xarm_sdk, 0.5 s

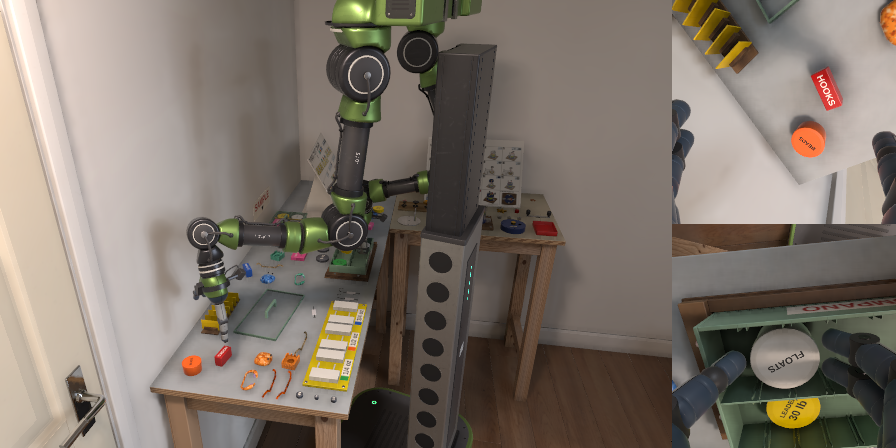R 253 -241 39, 0 1 -100, -26 96 1, 55, tips 0 -37 145, 12 35 147, -12 35 147. L 370 467 143, 30 -16 -94, -82 45 -34, 126, tips 0 75 145, 12 -74 147, -12 -74 147. Base. Camera -384 1289 893, 40 -81 -42, -90 -44 -1
right.set_servo_cartesian([253.4, -240.7, 38.7, 179.2, 0.0, -164.7])
right.set_gripper_position(370)
right.move_thumb(0.0, -36.7, 145.3)
right.move_index(11.5, 35.3, 146.9)
right.move_middle(-11.5, 35.2, 146.6)
left.set_servo_cartesian([369.9, 467.0, 143.4, -160.1, 0.1, -118.7])
left.set_gripper_position(850)
left.move_thumb(0.0, 75.2, 145.4)
left.move_index(11.5, -74.1, 146.5)
left.move_middle(-11.5, -74.1, 146.5)
base.move(0.0, 0.0, 0.0)

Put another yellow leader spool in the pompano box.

right.set_servo_cartesian([252.9, -239.7, 42.9, 193.3, -0.1, -164.7])
right.set_gripper_position(378)
right.move_thumb(0.0, -37.4, 145.3)
right.move_index(11.5, 34.9, 146.8)
left.set_servo_cartesian([369.9, 466.8, 143.5, -160.1, 0.1, -118.7])
base.move(0.1, 0.0, 0.0)
